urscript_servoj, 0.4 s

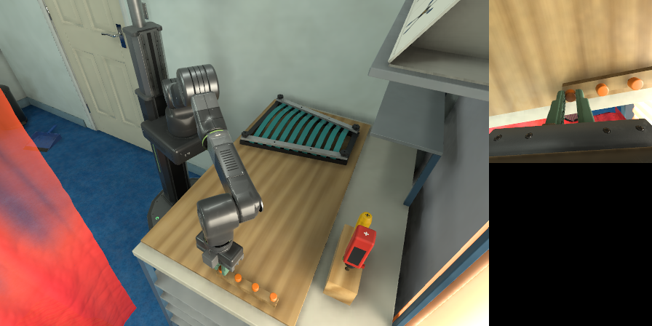R joints 22 68 33 0 79 57, 710 -327 49, 0 1 -100, 98 19 0, 16. Torso joints 484. Base. Camera 1010 -538 745, -53 52 -67, 69 72 1
servoj([0.3770, 1.1836, 0.5811, 0.0045, 1.3765, 1.0006])
rq_move(218)
set_torso([0.484])
set_base([0.000, 0.000, 0.0000])

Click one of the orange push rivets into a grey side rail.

servoj([0.3673, 1.1256, 0.5985, 0.0048, 1.4189, 0.9887])
rq_move(255)
set_base([0.000, 0.000, -0.0002])
